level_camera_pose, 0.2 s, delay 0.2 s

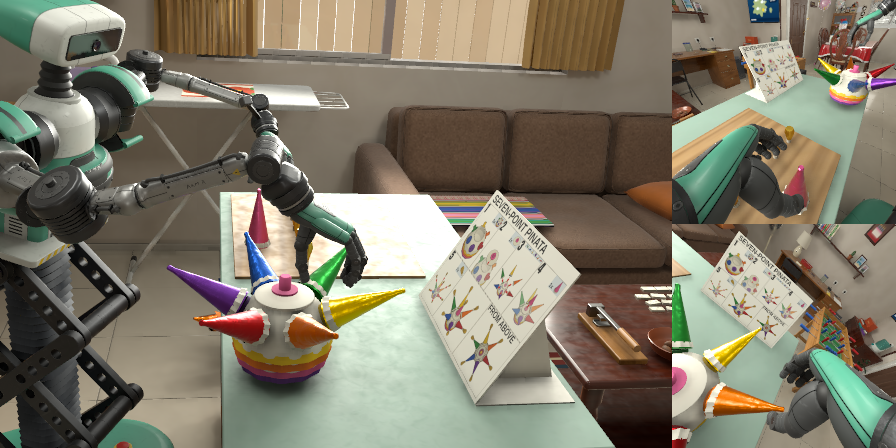R 19 529 1092, 0 100 0, 98 0 20, 50, tips 15 14 125, 21 79 126, 4 80 125, -13 80 122, -28 82 109. L -135 631 1812, -27 81 -52, -88 1 48, 67, tips 15 -5 124, 21 -88 125, 4 -87 125, -13 -88 122, -27 -86 110. Base. Camera 801, 3 37 93, 100 -7 0
R505632523500600500598500520050t500500500i500500500m500500500r500500500l500500500 L466658703473581448412501548067t500500500i500500500m500500500r500500500l500500500 B500500500

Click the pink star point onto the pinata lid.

L466660702473582449412500548063t500495500i500502500m500503500r500503500l499498499
